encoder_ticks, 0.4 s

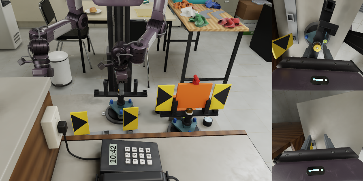R joints -20 -2 30 111 -49 -66 -68, 376 -340 171, 34 0 -94, -94 1 -34, 44. L joints 0 -5 -24 89 -77 -94 -161, 334 2 152, -1 0 -100, -99 -13 0, 37. Torso joints 930. Base. Camera 1193 -2 764, -81 7 -58, 7 100 3
1818,2026,2390,3308,1493,1296,1271,44,2045,1996,1777,3062,1167,976,213,37,930,0,0,2048

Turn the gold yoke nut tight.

1818,2026,2390,3309,1493,1296,1271,44,2014,2036,1737,3114,1381,995,471,37,930,0,0,2048
